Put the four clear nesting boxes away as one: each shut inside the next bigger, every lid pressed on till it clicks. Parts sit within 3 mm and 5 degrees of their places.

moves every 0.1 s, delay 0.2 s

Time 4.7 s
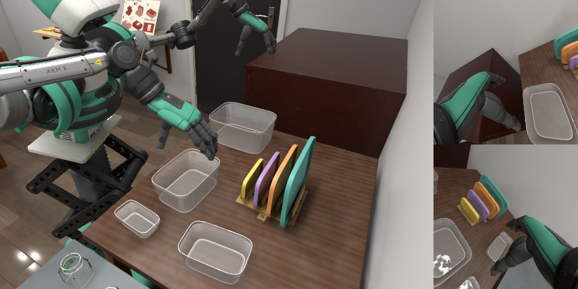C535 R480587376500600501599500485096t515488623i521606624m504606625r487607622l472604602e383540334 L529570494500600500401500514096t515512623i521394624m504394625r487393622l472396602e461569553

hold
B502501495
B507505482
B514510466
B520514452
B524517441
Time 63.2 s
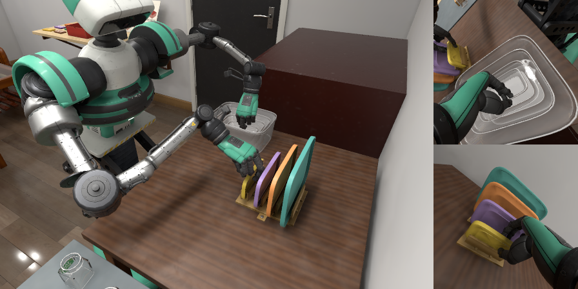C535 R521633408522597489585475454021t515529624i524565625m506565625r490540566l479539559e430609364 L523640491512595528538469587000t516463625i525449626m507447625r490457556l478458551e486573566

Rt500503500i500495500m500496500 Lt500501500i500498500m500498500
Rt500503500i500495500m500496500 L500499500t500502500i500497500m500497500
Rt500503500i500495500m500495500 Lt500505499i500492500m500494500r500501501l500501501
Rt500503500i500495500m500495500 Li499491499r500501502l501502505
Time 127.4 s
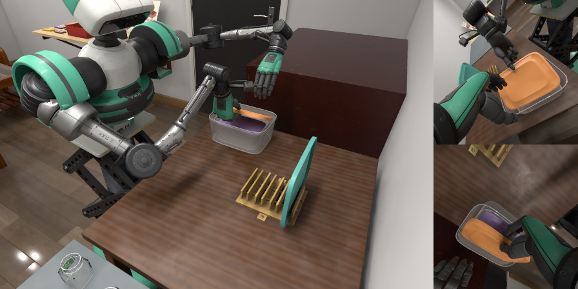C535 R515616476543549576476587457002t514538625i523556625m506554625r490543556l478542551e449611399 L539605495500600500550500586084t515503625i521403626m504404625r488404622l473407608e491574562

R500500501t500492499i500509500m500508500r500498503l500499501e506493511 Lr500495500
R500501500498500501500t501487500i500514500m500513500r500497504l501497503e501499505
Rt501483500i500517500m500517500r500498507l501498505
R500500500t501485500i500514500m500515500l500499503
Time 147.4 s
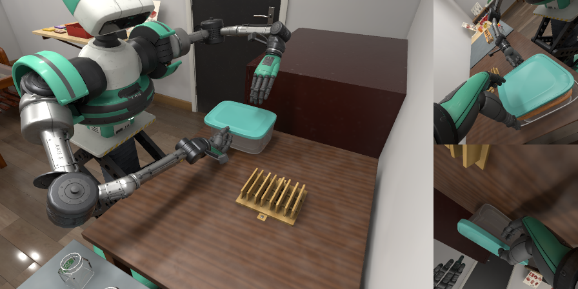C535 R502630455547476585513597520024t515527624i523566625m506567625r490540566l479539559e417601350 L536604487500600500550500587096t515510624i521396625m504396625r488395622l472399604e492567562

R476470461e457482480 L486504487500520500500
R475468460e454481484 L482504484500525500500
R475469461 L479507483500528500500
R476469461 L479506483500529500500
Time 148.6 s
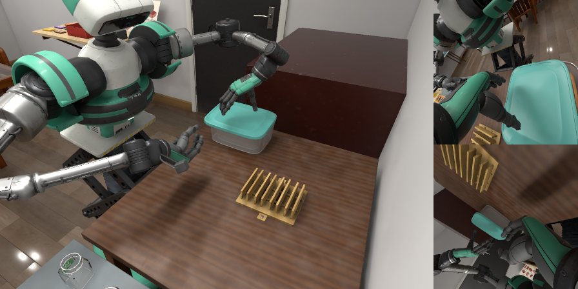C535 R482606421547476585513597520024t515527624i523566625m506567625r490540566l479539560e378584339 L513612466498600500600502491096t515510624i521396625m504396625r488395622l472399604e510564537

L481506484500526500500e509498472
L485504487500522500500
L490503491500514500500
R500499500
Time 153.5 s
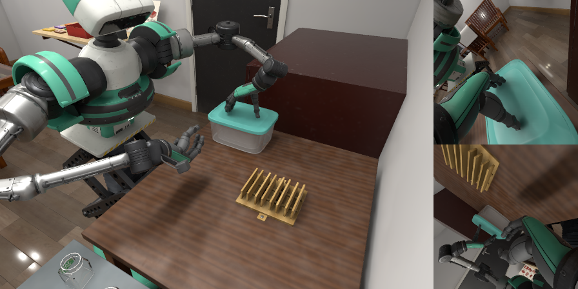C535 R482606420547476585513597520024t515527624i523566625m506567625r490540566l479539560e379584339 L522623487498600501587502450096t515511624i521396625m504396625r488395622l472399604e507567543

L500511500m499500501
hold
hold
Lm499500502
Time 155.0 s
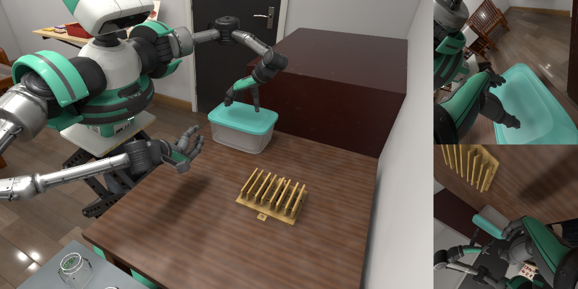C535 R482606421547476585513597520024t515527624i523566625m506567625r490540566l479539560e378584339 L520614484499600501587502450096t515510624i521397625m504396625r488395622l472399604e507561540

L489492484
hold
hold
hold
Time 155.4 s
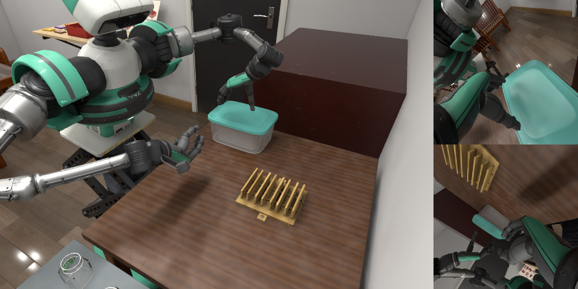C535 R482606420547476585513597520024t515527624i523566625m506567625r490540566l479539560e379584339 L515609475499600502587502450096t515511623i521396625m504396625r488395622l472398604e509559536

hold
hold
L500481499e499487499
L500461500e494468497
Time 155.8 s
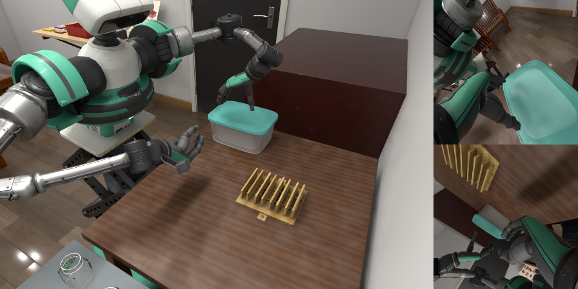C535 R482606420547476585513597520024t515527624i523566625m506567625r490540566l479539560e379584339 L515609475498600501587502450096t515511623i521396625m504396625r488395622l472398604e509559536

L500452500e489454496
L499456500e485452495
L499473500e489469495
hold
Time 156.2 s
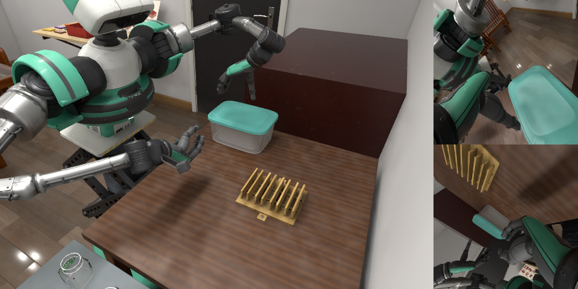C535 R482606421547476585513597520024t515527624i523566625m506567625r490540566l479539560e379584339 L515594475499600501587502450096t515511623i521396625m504396625r488395622l472398604e505543535

L501500501
hold
hold
R499500500
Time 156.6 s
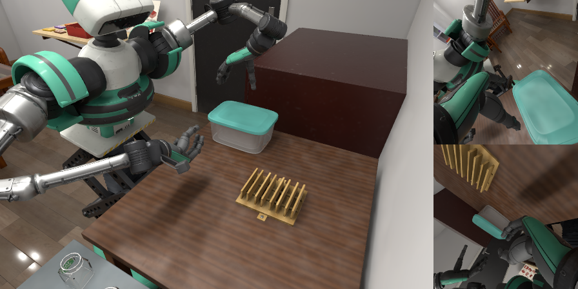C535 R482606421547476585513597520024t515527624i523566625m506567625r490540566l479539560e379584339 L515589475498600501587502450096t515511623i521396625m504396625r488395622l472398604e504540534

hold
hold
hold
hold
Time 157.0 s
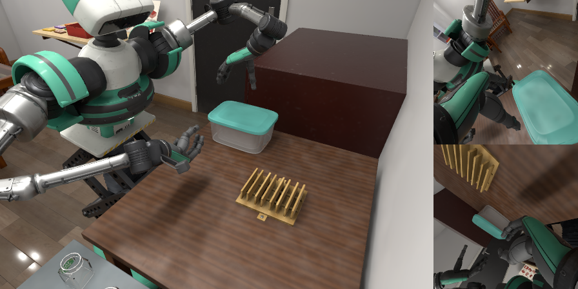C535 R482606420547476585513597520024t515527624i523566625m506567625r490540566l479539560e378584339 L515589475498600501587502450096t515511623i521396625m504396625r488395622l472398604e504540534

hold
hold
hold
hold
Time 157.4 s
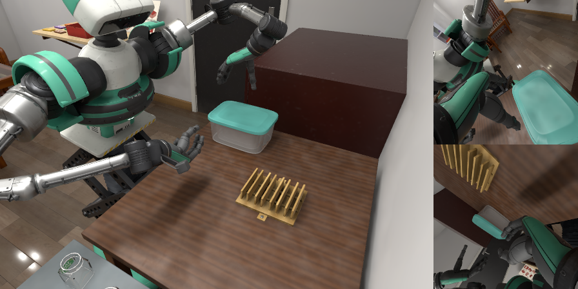C535 R482606420547476585513597520024t515527624i523566625m506567625r490540566l479539560e378584339 L515589475498600501587502450096t515511623i521396625m504396625r488395622l472398604e504540534

hold
hold
hold
hold
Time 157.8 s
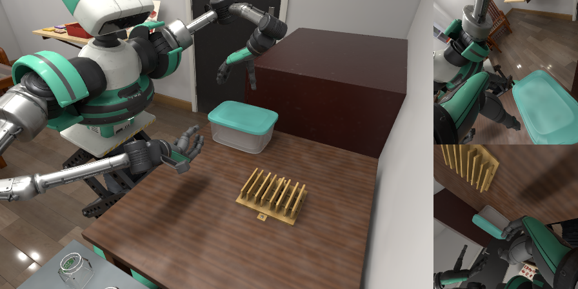C535 R482606420547476585513597520024t515527624i523566625m506567625r490540566l479539560e378584339 L515589475498600501587502450096t515511623i521396625m504396625r488395622l472398604e504540534

done
